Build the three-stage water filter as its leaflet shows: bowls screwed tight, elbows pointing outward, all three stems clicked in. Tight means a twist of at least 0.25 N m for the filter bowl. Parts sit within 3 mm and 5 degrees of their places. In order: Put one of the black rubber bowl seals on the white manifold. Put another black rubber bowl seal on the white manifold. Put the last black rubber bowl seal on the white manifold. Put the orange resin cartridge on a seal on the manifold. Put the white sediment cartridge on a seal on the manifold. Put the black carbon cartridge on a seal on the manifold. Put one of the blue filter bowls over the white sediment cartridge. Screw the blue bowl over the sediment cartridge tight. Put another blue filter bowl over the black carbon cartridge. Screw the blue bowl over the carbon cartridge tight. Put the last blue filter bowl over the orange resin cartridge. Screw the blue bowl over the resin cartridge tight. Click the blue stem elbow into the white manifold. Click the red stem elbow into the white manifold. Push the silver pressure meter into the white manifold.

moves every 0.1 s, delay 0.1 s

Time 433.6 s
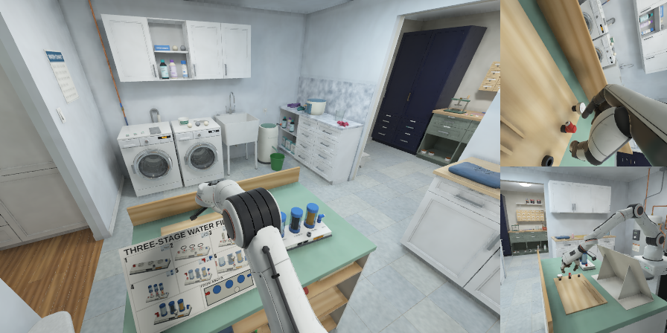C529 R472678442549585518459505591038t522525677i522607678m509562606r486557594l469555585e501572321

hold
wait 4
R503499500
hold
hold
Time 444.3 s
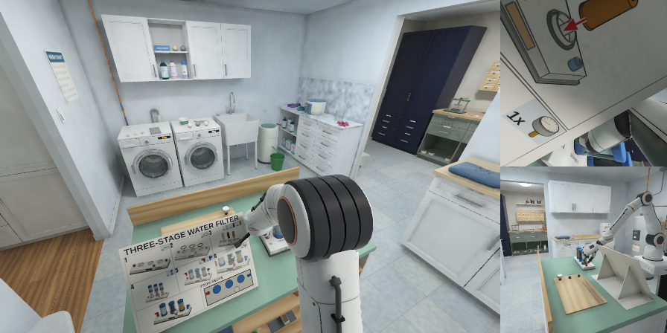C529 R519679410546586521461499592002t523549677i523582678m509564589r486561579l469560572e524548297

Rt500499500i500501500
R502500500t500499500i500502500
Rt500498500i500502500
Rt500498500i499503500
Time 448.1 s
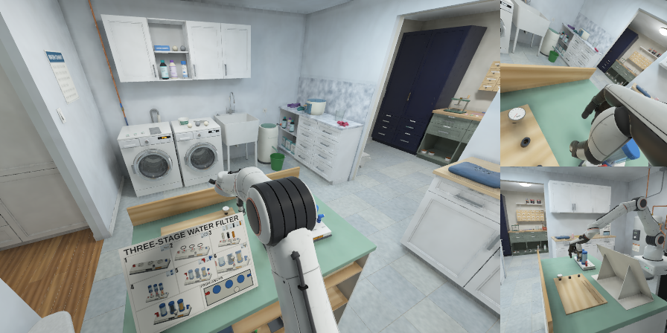C529 R495663439504599513566487574037t522526677i522607678m509562605r486557594l469555585e509564316

R465517526504514509500
R465518525504514509500
R465519523504514508500
R467519522504514508500
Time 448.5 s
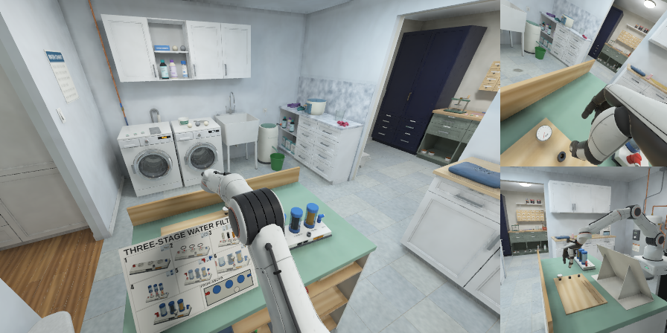C529 R479671450495598518582493557037t521526677i522607678m509562605r486557594l469555585e499581328

R471518519503512507500
R480515515502508505500
R487510509502505504500
R495504503
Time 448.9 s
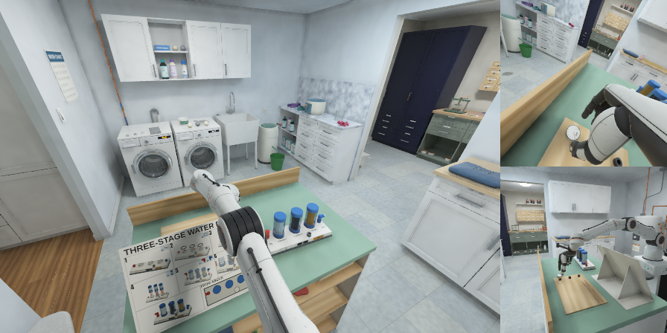C529 R468678458491597522590499543037t522526677i522607678m509562605r486557594l469555585e494597334

hold
hold
R502499500
hold
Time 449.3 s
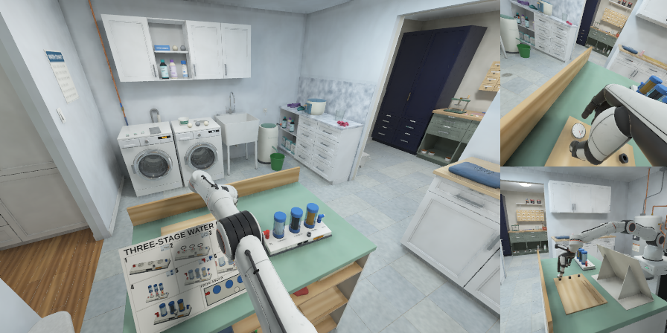C529 R467680459489597523591500542037t521526677i522607678m509562605r486557594l469555585e493600335

hold
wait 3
R502498499
hold
hold
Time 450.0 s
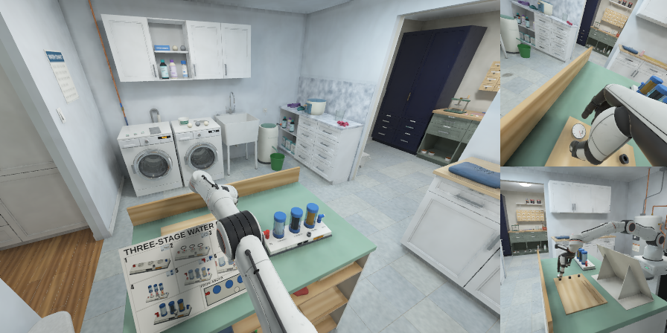C529 R467680459489597524591500542037t521526677i522607678m509562605r486557594l469555585e493600335

hold
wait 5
R502503499
R503507498500501499500
R503509498
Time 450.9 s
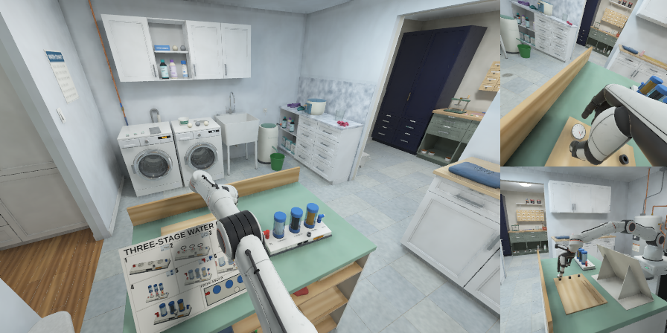C529 R467680459489597524591500542037t522526677i522607678m509562605r486557594l469555585e493600335

R501507499t500504500i500497500
R501507499
R501507499t500509499i500492499m500500498r500500498l501500498
R501504499t500503500i500497500m499500500r499500500l501500500
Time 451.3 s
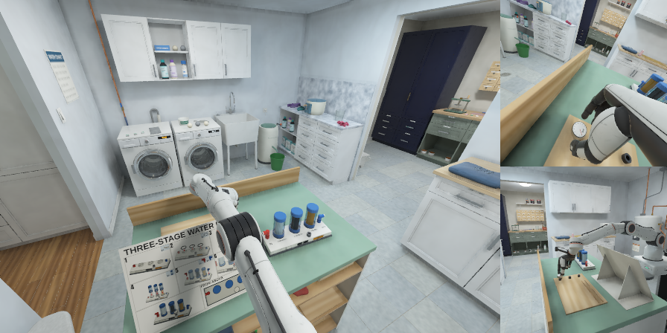C529 R468684459490597524591499541033t522529677i522604678m509562605r486557594l469555585e493602336

Rt500506499i500494499m500500499r500500499l501500499
Rt500499500i500501500m500500501r500500501l500500501
Rt500501500i500498500
Rt500503500i500497500
hold
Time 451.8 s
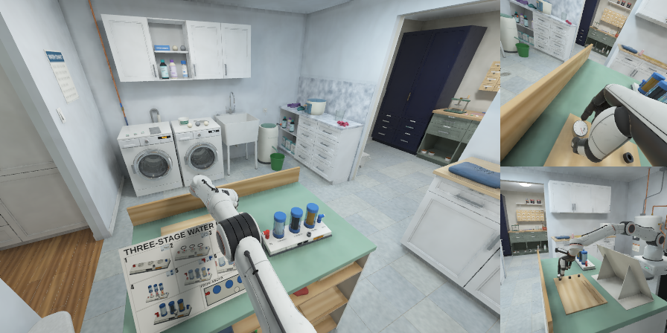C529 R467685459490597524591499541026t522533676i522600678m509561605r486557594l470555585e493603336

Rt500504500i500496500
Rt499503500i499497500
Rt499499500i499497500
Rt500502500i500498500
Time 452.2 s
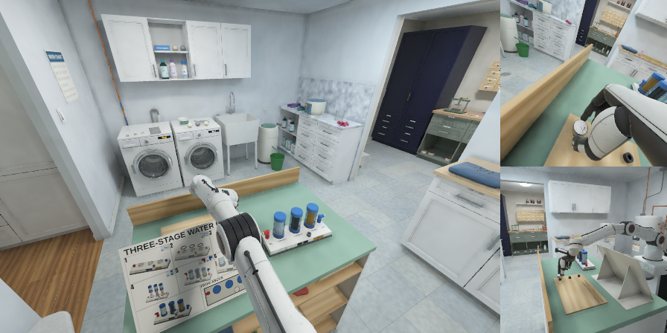C529 R467685459490597524591499541020t521537676i522596678m509561605r486557594l470555585e493603336

Rt501507498i501493498m500500497r500501497l500501497
Rm500500495r500500496l501501496
Rt501508499i501493499r500500496
Rt501508499m500500495r500500496l501501496
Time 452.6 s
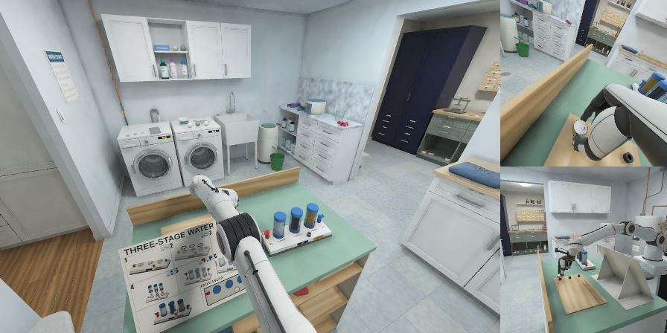C529 R468685459490597523591499541019t521538676i522595677m509561602r486558591l470556582e493603336

Rt501510498i501492498m500500496r500500496
R502499499i501491498m500500496r500500496l501501497
R502498499t501511498i501489498m500500496r500501496l500501497
R502492499i501489498m500500496r500501496l500501497
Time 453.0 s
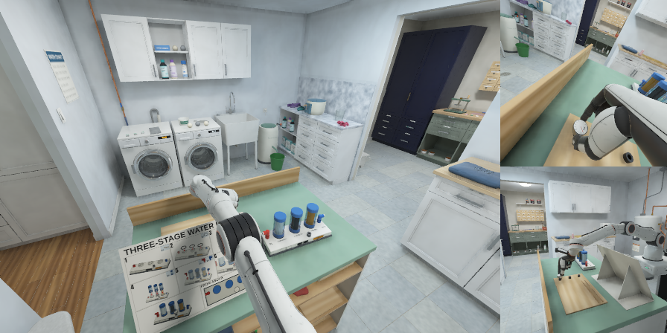C529 R468685459490597523591499541018t521539676i522595678m509562596r486557586l470557578e493603336

R502486499t501512498m500500496r499501496l500501497
R504482498i501489497m500501496r499501496l500501497
R510482496l500501497
R521480491t501513497i501488497m500502498r500502498
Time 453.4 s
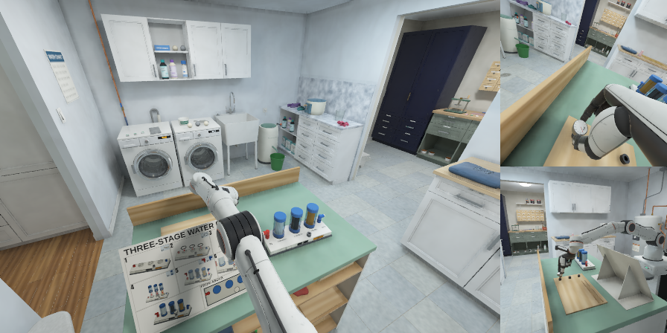C529 R468681459490597524591499541018t521539677i522595678m509562591r486558582l469559574e493600335

R533478486i502488497
R541476483t501515496i502486496r500502499
R546476481499501500500t501517496i502484496
R547477480
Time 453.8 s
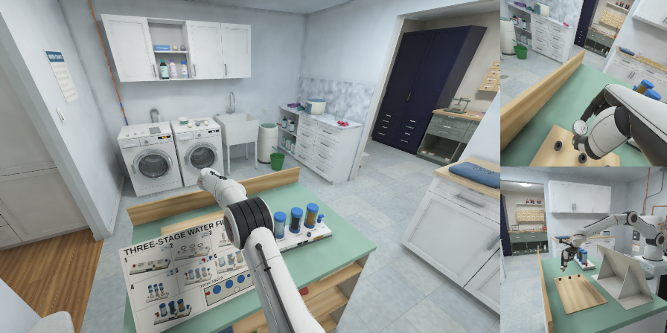C529 R483671453490597524591499541019t521539677i521594678m509564589r486560579l469559572e503578327

R547478480i503484496
R547478481500502500500
R547478482
R548477482499502499500
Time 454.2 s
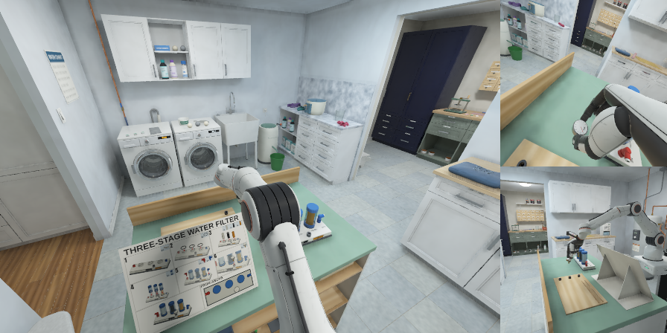C529 R500663445490596524592500540019t521539677i522594678m509564589r486561579l469559572e511566320

R548477482499502499500
R548477483499502500500
R548478483499502500500
R548480482500502500500
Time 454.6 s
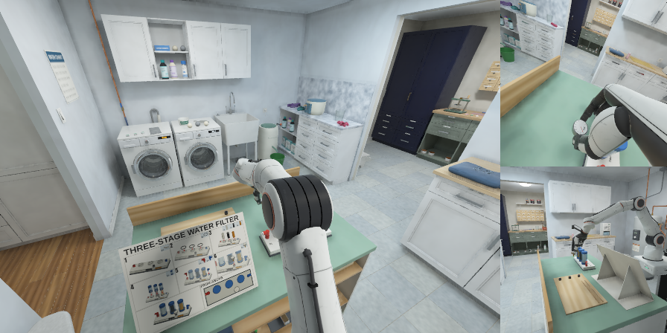C529 R521653438490597524592500538019t521539677i522594678m509564589r486561579l469559572e520556311

R548482480500502499500
R548483478
R548485477500501500500
R549488476500501500500
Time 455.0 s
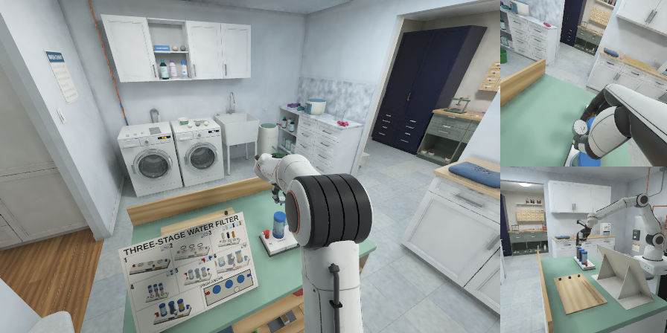C529 R544645428490597524593500536019t521539677i522594678m509564589r486561579l469559572e530548298

R548492475
R548500475
R544511476
R532528482
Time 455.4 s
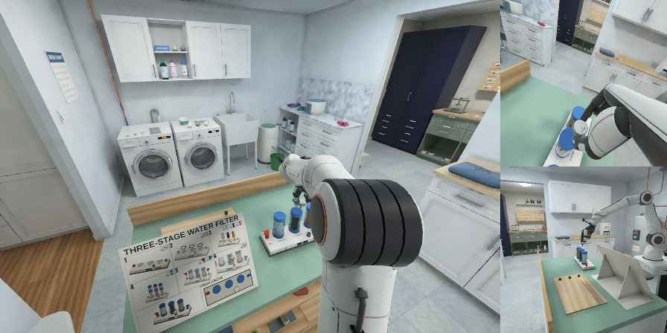C529 R565644418490596524593501536019t521539677i522594678m509564589r486561579l469559572e534545290

R520543489
R509551495t502517496
R503549497500501499500
R500540498
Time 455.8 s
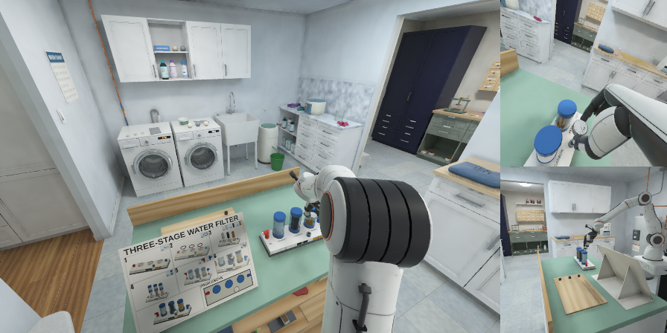C529 R573660414490597524593501536019t521539677i522594678m509564589r486561579l469559572e536547294

R499529499
R498516499
hold
hold
